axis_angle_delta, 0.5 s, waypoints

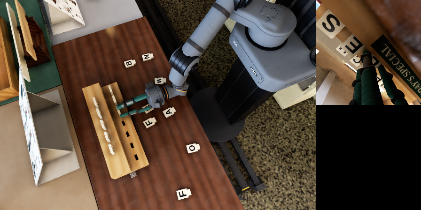R 646 -47 71, 100 0 0, 0 -1 -100, 42. Base. Camera 634 344 1013, -15 -34 -93, -92 39 1

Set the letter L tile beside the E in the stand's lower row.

position: 0.0 0.0 -0.1; rotation: 0.17 0.87 0.46 0.9; gripper: 5.7
base: 0.0 -0.1 0.0
